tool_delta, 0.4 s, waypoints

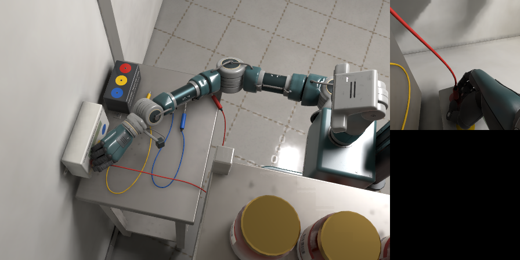R -263 1117 391, -82 50 -28, -6 -57 -82, 11, tips 17 29 107, 17 66 108, 6 43 74, -10 40 64, -21 39 58. Base. Camera 1211, 3 91 41, 100 -3 0

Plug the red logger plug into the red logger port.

R511501498500501500501t500499499i500500500m500500500r500500501l500500502 B500500501
